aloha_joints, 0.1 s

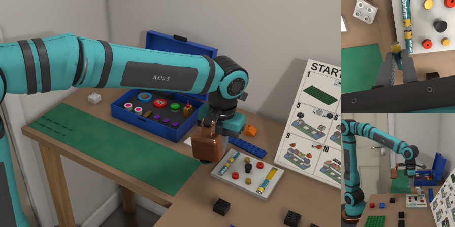R joints 29 -1 112 1 69 146, 554 -270 856, 0 1 -100, 9 -100 -1, 13. Camera -196 -624 1582, 67 45 -59, 56 -83 0
[0.504, -0.019, 1.955, 0.010, 1.212, 2.543, 0.12]

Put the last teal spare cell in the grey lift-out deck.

[0.579, 0.091, 1.840, -0.002, 1.211, 2.523, 0.08]
